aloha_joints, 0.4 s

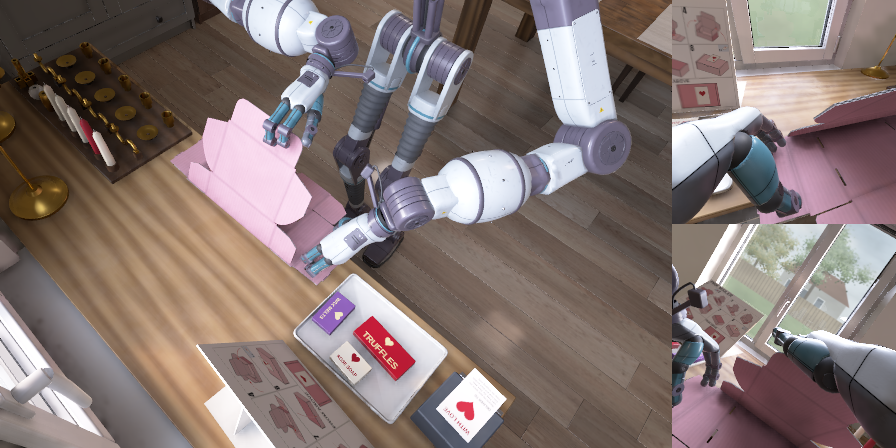R joints 50 35 -87 134 -27 -88 80, 476 41 956, 52 9 -85, 83 15 53, 0, tips 84 118 99, 33 100 130, 7 105 137. L joints 9 43 -19 112 46 -52 39, 535 209 796, -9 -51 -86, -99 -2 12, 81, tips 21 -7 153, 30 -109 155, 6 -108 154. Torso joints 551. Camera 956 563 1720, -44 -34 -83, -68 73 6
[0.153, 0.744, -0.333, 1.948, 0.802, -0.900, 0.686, 0.68, 0.021, -0.007, 0.153, 0.030, -0.109, 0.155, 0.006, -0.108, 0.154, 0.870, 0.617, -1.523, 2.347, -0.478, -1.527, 1.392, 0.00, 0.084, 0.118, 0.099, 0.033, 0.100, 0.130, 0.007, 0.105, 0.137, 0.551]

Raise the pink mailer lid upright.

[0.163, 0.741, -0.342, 1.930, 0.817, -0.909, 0.680, 0.72, 0.021, -0.007, 0.153, 0.030, -0.109, 0.155, 0.004, -0.118, 0.156, 0.956, 0.536, -1.439, 2.127, -0.513, -1.471, 1.450, 0.00, 0.084, 0.118, 0.099, 0.032, 0.099, 0.130, 0.007, 0.105, 0.137, 0.551]
